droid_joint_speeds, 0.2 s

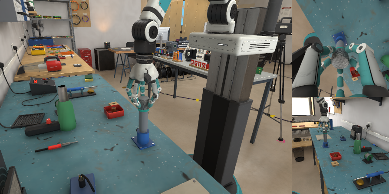R joints -17 45 100 0 35 93, 580 160 190, 0 -1 -100, 26 -97 1, 54, tips 0 -35 146, 33 -11 146, 20 28 146, -21 28 147, -33 -11 146. Torso joints 923. Camera 878 736 468, -44 -82 -37, -89 46 2

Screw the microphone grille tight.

[0.00, -0.01, 0.01, -0.01, 0.00, -1.90, 0.66, 0.000, 0.000, 0.000, 0.000, 0.000, 0.000, -0.001, 0.006, 0.000, 0.000, 0.000, 0.000, 0.000, 0.000, 0.000, 0.000]
